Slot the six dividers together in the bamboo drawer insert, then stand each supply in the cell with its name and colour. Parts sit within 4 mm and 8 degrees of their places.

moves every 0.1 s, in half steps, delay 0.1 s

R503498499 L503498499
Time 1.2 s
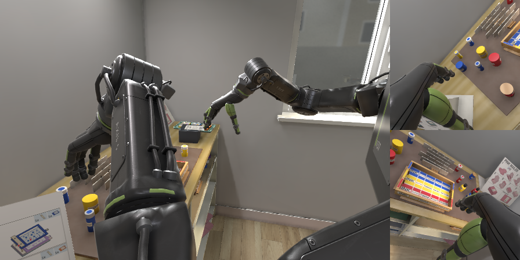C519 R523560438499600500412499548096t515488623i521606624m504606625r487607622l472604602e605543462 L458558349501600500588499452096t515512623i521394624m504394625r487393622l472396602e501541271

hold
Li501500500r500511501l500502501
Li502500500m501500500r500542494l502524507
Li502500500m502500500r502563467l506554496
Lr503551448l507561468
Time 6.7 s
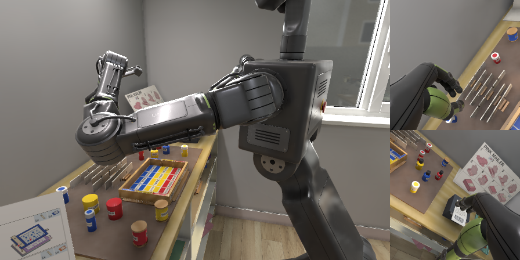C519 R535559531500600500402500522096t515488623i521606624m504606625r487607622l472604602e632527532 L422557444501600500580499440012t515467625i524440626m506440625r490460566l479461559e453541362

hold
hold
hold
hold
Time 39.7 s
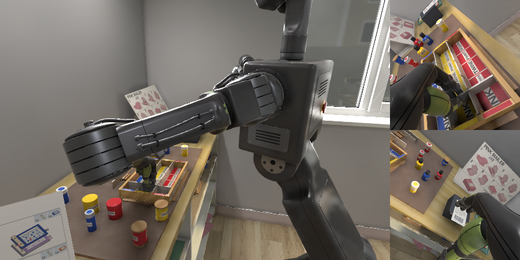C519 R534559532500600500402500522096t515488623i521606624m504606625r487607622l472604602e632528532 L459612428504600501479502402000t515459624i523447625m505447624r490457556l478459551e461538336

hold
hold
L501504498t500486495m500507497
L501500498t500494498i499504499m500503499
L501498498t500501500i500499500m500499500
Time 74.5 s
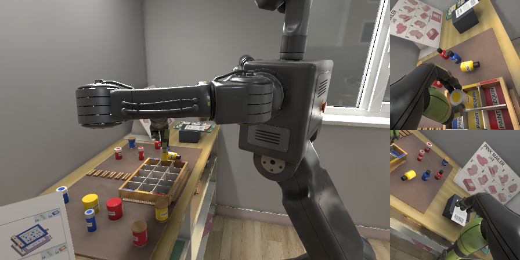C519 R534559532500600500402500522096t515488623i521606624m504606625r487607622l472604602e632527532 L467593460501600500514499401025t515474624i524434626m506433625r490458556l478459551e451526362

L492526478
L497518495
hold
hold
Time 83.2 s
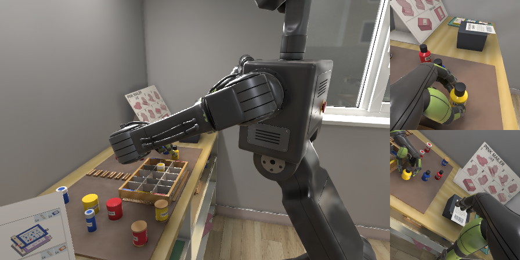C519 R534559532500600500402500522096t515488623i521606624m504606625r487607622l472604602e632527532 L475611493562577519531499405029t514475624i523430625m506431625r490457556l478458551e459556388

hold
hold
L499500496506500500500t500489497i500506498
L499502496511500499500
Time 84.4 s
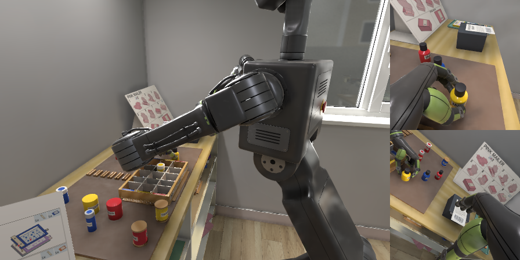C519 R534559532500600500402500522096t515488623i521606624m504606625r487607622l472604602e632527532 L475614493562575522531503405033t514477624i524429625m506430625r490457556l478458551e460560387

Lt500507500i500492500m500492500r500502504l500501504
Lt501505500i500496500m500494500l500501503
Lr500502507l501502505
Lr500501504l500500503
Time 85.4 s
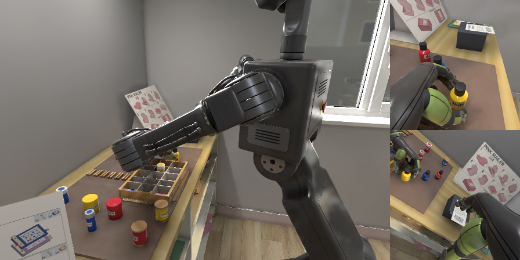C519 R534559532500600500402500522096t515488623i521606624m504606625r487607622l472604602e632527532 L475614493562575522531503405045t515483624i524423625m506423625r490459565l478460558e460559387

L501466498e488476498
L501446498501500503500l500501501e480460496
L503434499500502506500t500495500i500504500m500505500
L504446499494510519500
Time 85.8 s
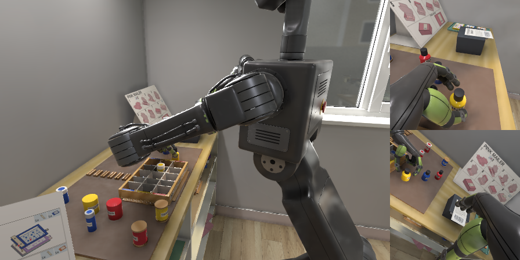C519 R534559532500600500402500522096t515488623i521606624m504606625r487607622l472604602e632527532 L475605493561576522531503405045t515483624i524424625m506423625r490460566l478461559e456552386

L508466501489518534500i500504500m500505500
L509480503485524550500t500496500i500504500m500505500l501500500
L509488503487528559500
L510492501489528559500t500497500i500504500
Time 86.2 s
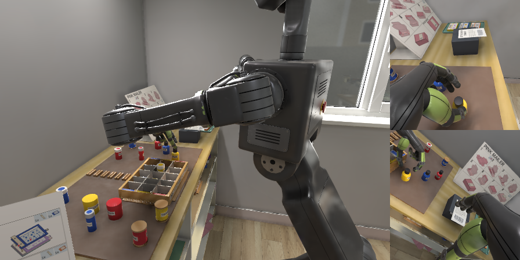C519 R534559532500600500402500522096t515488623i521606624m504606625r487607622l472604602e632527532 L475600493538592508516502401033t515478624i524429625m506430625r490460566l479461559e454538393

L511494499492526554500i499500500
L509494499497520541500t501494499i499502500m500503499r500499498l500500499
L505496497499514527500t500499500i500500501m500501500r500499500l500500501e504478520
L501498496500506513500t500495499i500503500m500503499r500500499l500500499
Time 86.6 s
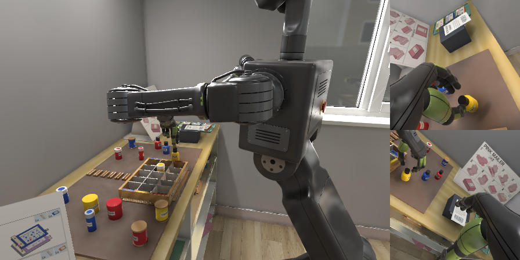C519 R535559532500600500402500522096t515488623i521606624m504606625r487607622l472604602e632527532 L476599493504600499498499400027t515473624i523431625m506433625r490460565l479461559e454531399

L501498496501502504500t500499500i501500500m501500500r500500501l500500501
L503498497t500502501m501499501
Lt500503501i500499500m500498501
hold
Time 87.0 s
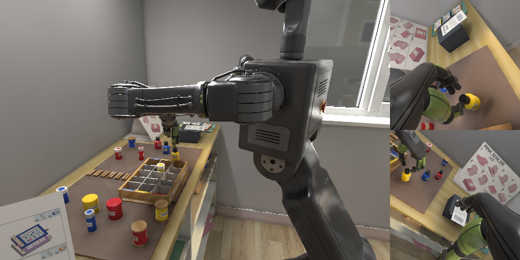C519 R534559532500600500402500522096t515488623i521606624m504606625r487607622l472604602e632527532 L476599493500600499497499400027t515474624i524432625m507432625r490460566l478461560e454530399

L503506499
L503516497
L501526496498500499500
L501528496t500494500i500504500m500505500
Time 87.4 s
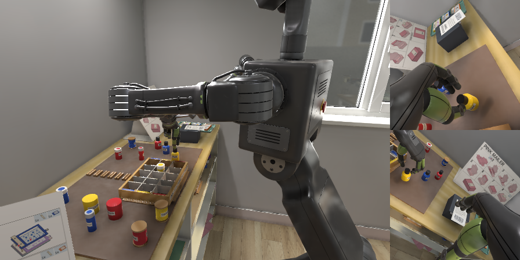C519 R534559532500600500402500522096t515488623i521606624m504606625r487607622l472604602e632527532 L476603493501600498496499400028t515474624i524432625m506432625r490460566l478461560e455532400

L501522496
L501514496i500504500m500505500
L499508497t500496500i500504500m500505500
L499504497t500496500i500504500m500505500
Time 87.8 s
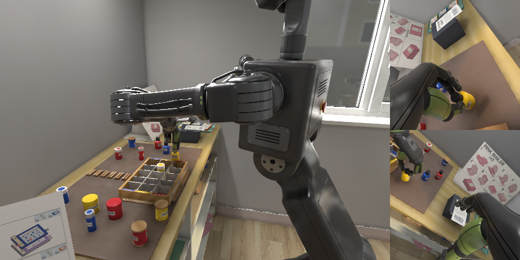C519 R534559532500600500402500522096t515488623i521606624m504606625r487607622l472604602e632527532 L476606493501600498496498400017t515469625i524437625m506437626r490460566l478461560e455534400

Lt500501500i500504500m500500499
Li500505500m500499499
Li500505500
Lt500497499i500500499m500501500
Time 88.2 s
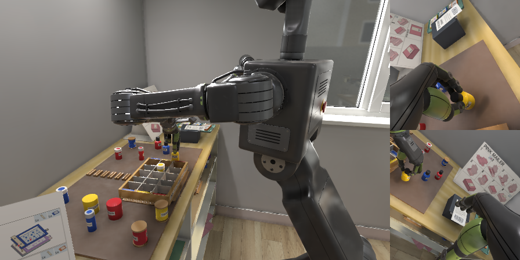C519 R534559532500600500402500522096t515488623i521606624m504606625r487607622l472604602e632527532 L476607493501600498496498400016t515470625i524441626m506437625r490460566l478461560e455534400

L501498496t500491498i499501499m500503499r500500499l501500499
L501486496t501486496i499503498m500505498r500500497l501500497
L499468497t501490498m500504499
L498444493t501492498r500500497l501500497e494466494
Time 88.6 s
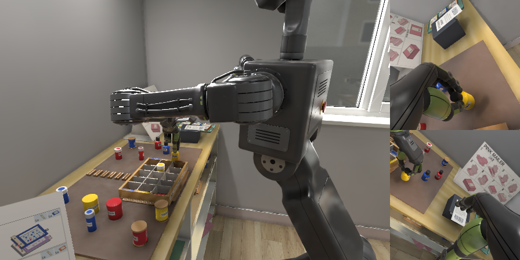C519 R534559532500600500402500522096t515488623i521606624m504606625r487607622l472604602e632527532 L476604493501600498496498400013t515467624i524440625m506438625r490460564l479461557e455533400

L497430484i499504499m500505498r500500497l501500497e491456484
L490432461e485458461
L484448434r500500497l500500498e482468435
L479464413t500491497i499505499l500500498e481478411
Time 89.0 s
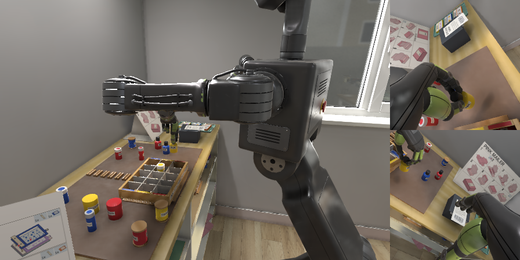C519 R535559532500600500402500522096t515488623i521606624m504606625r487607622l472604602e632527532 L474591485501600498497498400013t516467624i524440625m506438625r490460560l479461555e452524391

L475478403t501489497m500506498r500499497l500500498e485488404
L475490399t501488496i499506498l500499498e494488399
L474496401r500499498
L475498399r500499498
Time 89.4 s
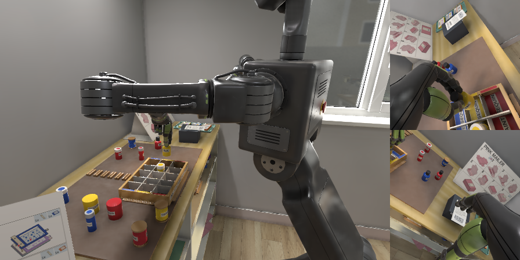C519 R534559532500600500402500522096t515488623i521606624m504606625r487607622l472604602e632527532 L469588465501600499497499400013t515467624i524441625m507438625r490459557l479460552e450522369

L475498399m499507497l500499499
L473498398
L475498399r499498499l500499499
L475500399t500491498i499504499m500505498
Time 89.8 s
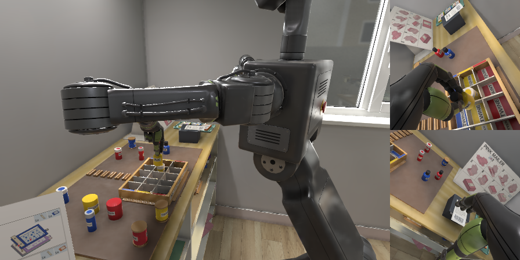C519 R534559532500600500402500522096t515488623i521606624m504606625r487607622l472604602e632527532 L463588443501600499497499400012t515467624i524441625m506438625r490458556l478459551e455523346

L475502403t501489497i499505498m500506497l500499500
L478512415t500490498m500505498
L483522431t500492498i500504499
L490528461i500503499
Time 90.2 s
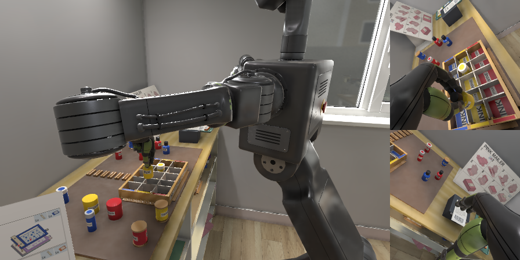C519 R534559532500600500402500522096t515488623i521606624m504606625r487607622l472604602e632527532 L459591425502600499497499400013t515467625i524441625m506438625r490457556l478458551e464524329

L495528484m500504498
L499518496i499503499
hold
hold
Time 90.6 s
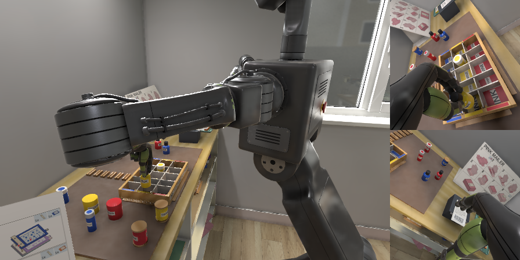C519 R534559532500600500402500522096t515488623i521606624m504606625r487607622l472604602e632527532 L458595422502600499497499400013t515467625i524441625m506438625r490457556l478458551e465525328

hold
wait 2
L504498501
Le497494503
hold
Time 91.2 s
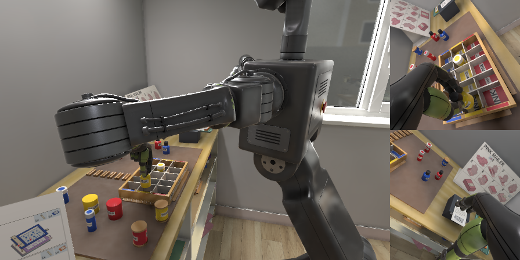C519 R534559532500600500402500522096t515488623i521606624m504606625r487607622l472604602e632527532 L458595423502600499497499400013t515467625i524441625m506438625r490457556l478458551e465525328

hold
hold
L501502496
L503510497
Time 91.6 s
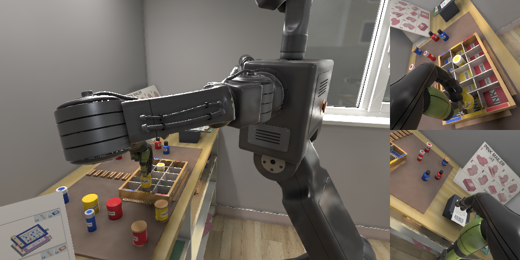C519 R534559532500600500402500522096t515488623i521606624m504606625r487607622l472604602e632527532 L458596423502600499497499400013t515467625i524441625m506438625r490457556l478458551e465525328

L503524497
L503532499
L503532499
L503526499
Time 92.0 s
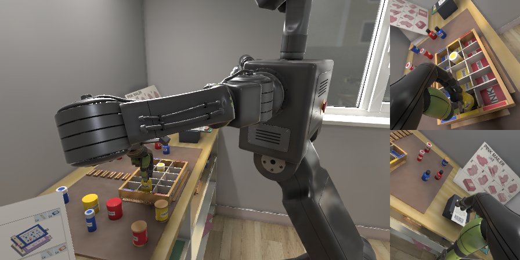C519 R534559532500600500402500522096t515488623i521606624m504606625r487607622l472604602e632527532 L459602422502600499497499400013t515467625i524441625m506438625r490457556l478458551e464526330

L503516499502500501500
L501510498t500494498i500503499m500503499
L501506498t500498500i500501500m500501500
Lt500501500i500499500m500499500
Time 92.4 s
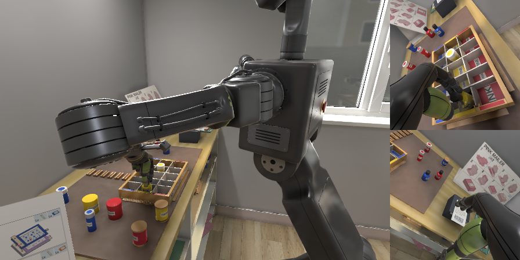C519 R534559532500600500402500522096t515488623i521606624m504606625r487607622l472604602e632527532 L459605422502600499497499400014t515468625i524441625m506438625r490457556l478458551e463527330

Lt500503500i500496500m500497500
Lt500504500i500495500m500496500
hold
Lt500503500m500499500r500502502l500501502
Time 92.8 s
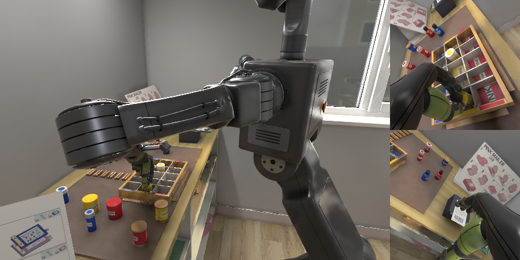C519 R534559532500600500402500522096t515488623i521606624m504606625r487607622l472604602e632527532 L459605423502600499497499400022t515471625i524436625m506434625r490457556l478458551e463527330

Li500499500r500501504l500501503
L503484499t500501500i500499500r500502507l501502505
L501468496t500505500i500494500m500495500l501501503
L494452492t500515500i500484500m500485500r500500504l501502504
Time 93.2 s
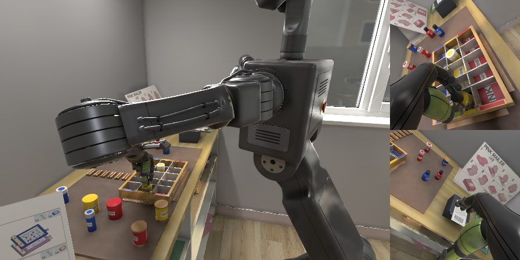C519 R534559532500600500402500522096t515488623i521606624m504606625r487607622l472604602e632527532 L459602422502600499497500400026t515474625i524433625m506433625r490459562l478460556e464527329

L487448481r500500502
L471460461r500500502l501501503
L454480441
L442498428t500501500r500500502
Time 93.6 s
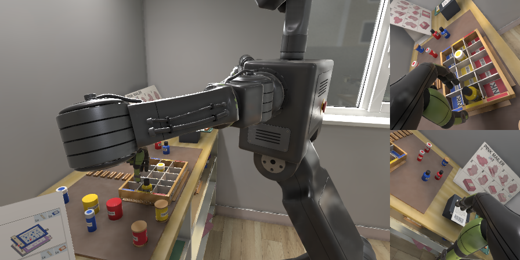C519 R534559532500600500402500522096t515488623i521606624m504606625r487607622l472604602e632527532 L452594415501600500497500400053t515487625i524419625m506419625r490459565l479461559e469525322

L437510422r500501501
L442520426
L451524437
L469526460
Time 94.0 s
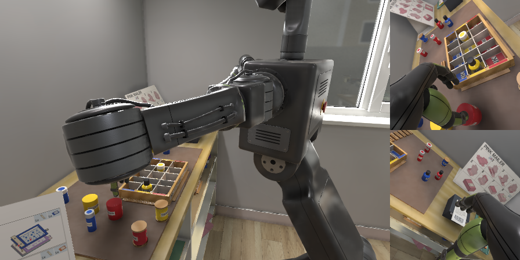C519 R534559532500600500402500522096t515488623i521606624m504606625r487607622l472604602e632527532 L440598400502600500497500400054t515488625i524419625m506419625r490460566l479461559e474525317

L487526483
L497518495
hold
hold
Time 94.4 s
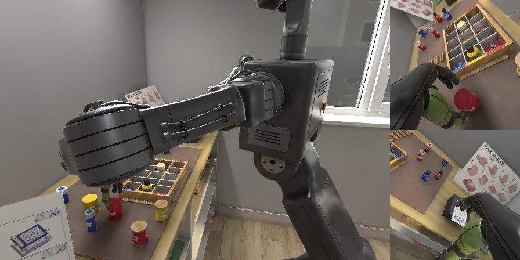C519 R534559532500600500402500522096t515488623i521606624m504606625r487607622l472604602e632527532 L438602397502600500497500400054t515488625i524419625m506419625r490460566l479461559e474525317

hold
L504504501
L503512503
L501522503
L502526501t500495500i500505500m500505500
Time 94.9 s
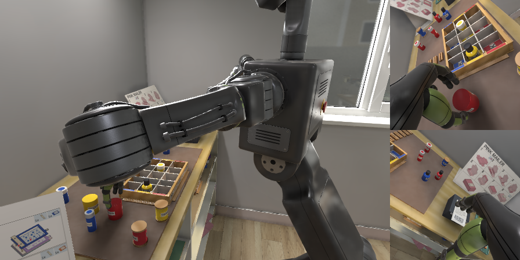C519 R534559532500600500402500522096t515488623i521606624m504606625r487607622l472604602e632527532 L438605398502600500497500400054t515488625i524419625m506419625r490460566l479461559e473526318

L503520499
L501510498i500505500m500505500
L501504498t500496500i500505500m500505500
L502502501t500496500i500505500m500505500
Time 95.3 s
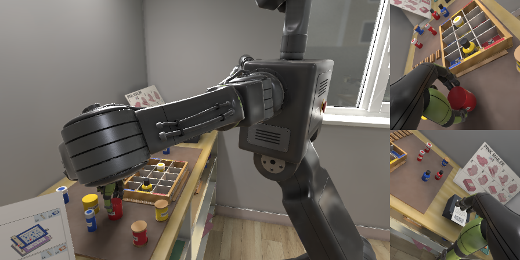C519 R534559532500600500402500522096t515488623i521606624m504606625r487607622l472604602e632527532 L438608398502600500497500400043t515483625i524425625m506425625r490460566l479461559e472527319

Lt500496500i500505500m500505500
Lt500498499i499500500m501500500
Lt501493499i499502500m500501500r500500499
L501500498t501488498i499504499m500504499r500500497l500500498
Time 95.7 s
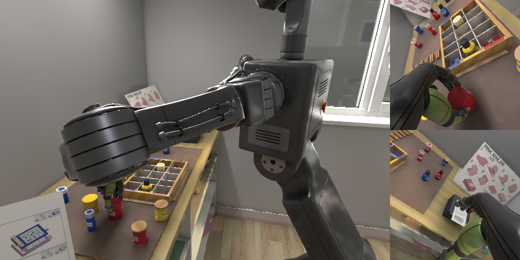C519 R534559532500600500402500522096t515488623i521606624m504606625r487607622l472604602e632527532 L438608398501600500497500400041t515482624i524427626m506426625r490460566l479461559e472527319

L501498498t501486498i500506499m500506498l501500497
L503484499r500500497
L502466501t501486498i499507499m500507498r500500497l501499497
L500438500
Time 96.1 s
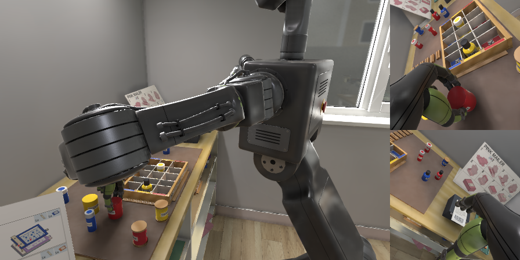C519 R534559532500600500402500522096t515488623i521606624m504606625r487607622l472604602e632527532 L438606398501600500497500400039t515481624i524427625m506427625r490460563l479461556e472527319

L504420501r500500497l500500498
L512422515r500499497l500500498
L521436530
L537458554
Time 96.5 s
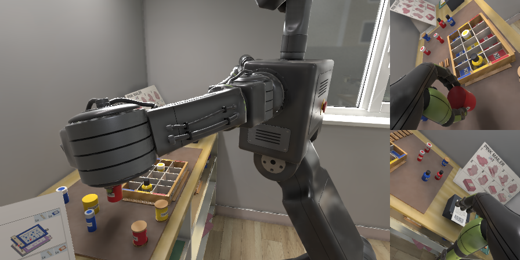C519 R534559532500600500402500522096t515488623i521606624m504606625r487607622l472604602e632527532 L440591400501600500497500400039t515481625i524427626m506427625r490460559l479461553e475524316

Re499500502 L551476576r500499498l500499498e472492528
L558490587e459494541
L559496589e454494550
L559500587t500487497r500499499l500499499e455496559
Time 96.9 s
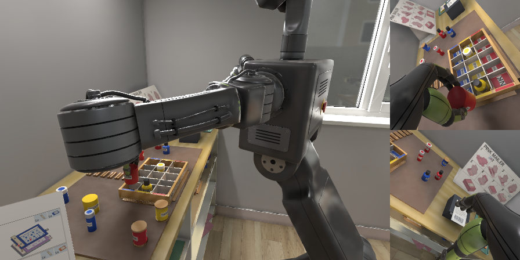C519 R534559532500600500402500522096t515488623i521606624m504606625r487607622l472604602e632528532 L452587419502600499496499400039t515480625i524427626m506427625r490459557l478460551e467523324

L559500587e452494568
L559500587e453494577
L559500587
L560500585
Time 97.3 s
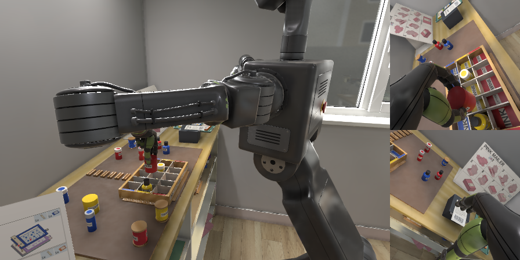C519 R534559532500600500402500522096t515488623i521606624m504606625r487607622l472604602e632528532 L462588435501600499496499400039t515481624i524427626m506427625r490458556l478459551e460522336

L562502586
L560502585
L557508582
L550520571e487514595
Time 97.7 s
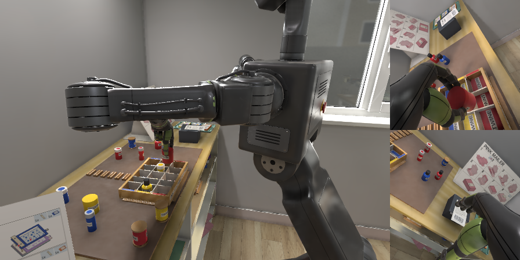C519 R534559532500600500402500522096t515488623i521606624m504606625r487607622l472604602e632528532 L476589457501600498496498400039t515481624i524427626m506427625r490458556l478459551e451524363

L538532557
L523534533
L509530509
L501518498
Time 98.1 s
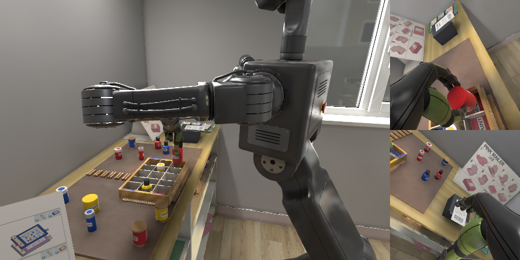C519 R534559533500600500402500522096t515488623i521606624m504606625r487607622l472604602e632528532 L482596465501600498496498400039t515481624i524427626m506427625r490458556l478459551e450527374

hold
hold
hold
L501504498
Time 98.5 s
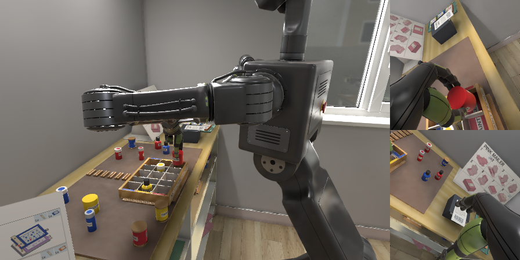C519 R534559532500600500402500522096t515488623i521606624m504606625r487607622l472604602e632528532 L482597465501600499496499400039t515481624i524427626m506427625r490458556l478459551e450529374

L501512496
L501522496
L501530496
L501530498
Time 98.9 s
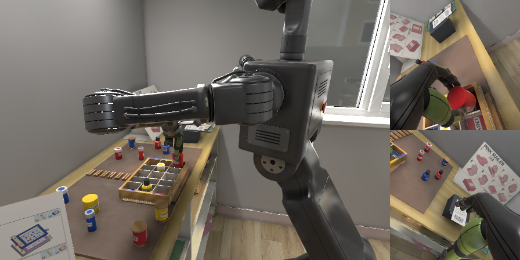C519 R534559532500600500402500522096t515488623i521606624m504606625r487607622l472604602e632528532 L482602465501600499496499400039t515481624i524427626m506427625r490458556l478459551e451532374

L501526498
L501518498
L501512496t501490499i500505499m500505499r500499500
L501504498t500497500i500502500m500502500
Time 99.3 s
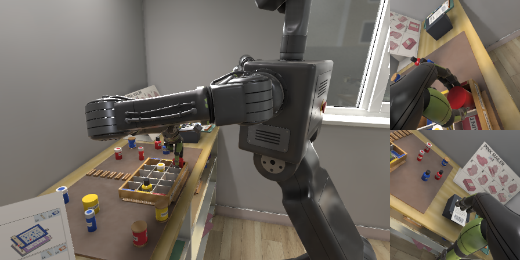C519 R534559532500600500402500522096t515488623i521606624m504606625r487607622l472604602e632528532 L482607465501600499496499400039t515481624i524427626m506427625r490458556l478459551e451535375

L499502497t500501500i500499500m500499500r500501500
Lt500503500i500496500m500497500r500501500
Lt500504500i500495500m500495500
hold
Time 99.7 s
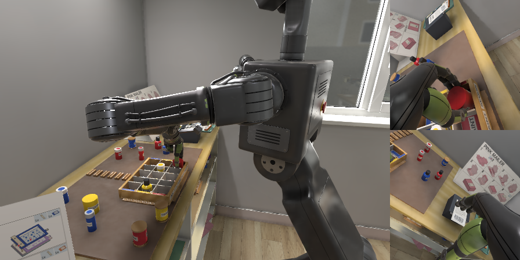C519 R534559532500600500402500522096t515488623i521606624m504606625r487607622l472604602e632528532 L482607465501600499496499400045t514484624i524424626m506424625r490458556l478459551e451536375

Li500497500r500501502l500501503
Lr500501506
Lt501500500l501502506
L501498496l501500504
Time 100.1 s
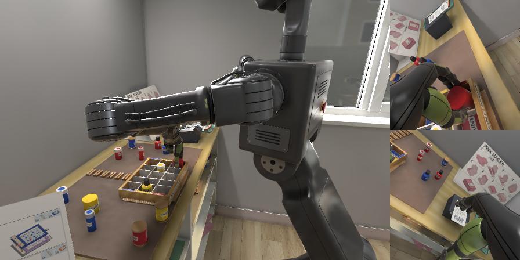C519 R534559532500600500402500522096t515488623i521606624m504606625r487607622l472604602e632528532 L482607465501600499496499400050t515486625i524421626m506421625r491459561l478460554e451536375

Lr500500502l500500502
Lr500500502l500500502
hold
Lr499500502
Lr500500502l500500502
L499492497
